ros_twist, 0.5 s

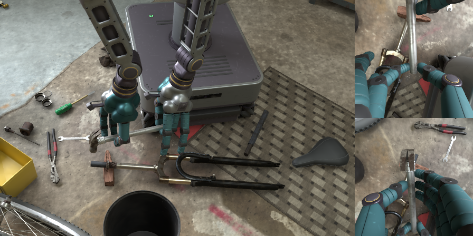R 461 -391 227, 2 -17 -98, -98 -18 1, 17, tips 0 -32 232, 37 12 236, 0 13 235, -37 14 235. L 426 -206 203, 4 -25 -97, -98 -17 0, 15, tips 0 22 231, 37 -124 232, 0 -21 234, -37 -124 232. Camera 1372 -420 1402, -62 18 -76, 20 98 7

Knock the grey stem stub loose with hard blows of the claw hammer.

right_twist: {linear: {x: 0.000, y: 0.000, z: 0.000}, angular: {x: 0.00, y: 0.00, z: 0.00}}
right_gripper: {position: 0.039}
right_thumb: {thumb_x: 0.000, thumb_y: -0.025, thumb_z: 0.002}
right_index: {index_x: 0.000, index_y: 0.036, index_z: 0.000}
right_middle: {middle_x: 0.000, middle_y: 0.037, middle_z: 0.001}
right_ring: {ring_x: 0.000, ring_y: 0.035, ring_z: 0.001}
left_twist: {linear: {x: 0.000, y: 0.000, z: 0.000}, angular: {x: 0.00, y: 0.00, z: 0.00}}
left_gripper: {position: 0.000}
left_thumb: {thumb_x: 0.000, thumb_y: 0.000, thumb_z: 0.000}
left_index: {index_x: 0.000, index_y: 0.000, index_z: 0.000}
left_middle: {middle_x: 0.000, middle_y: 0.000, middle_z: 0.000}
left_ring: {ring_x: 0.000, ring_y: 0.000, ring_z: 0.000}
